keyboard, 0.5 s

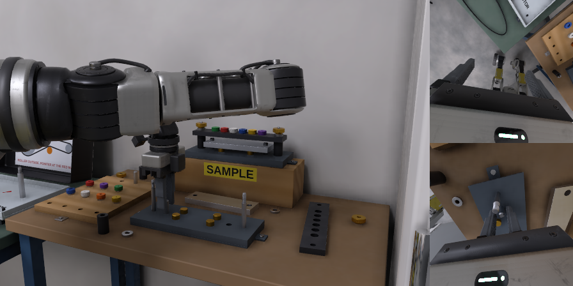R -113 315 845, 0 100 0, 41 0 91, 23. L -604 103 795, 0 100 0, 98 0 18, 110. Base. Camera 347, 0 21 98, 100 0 0

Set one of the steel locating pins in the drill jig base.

R> r24
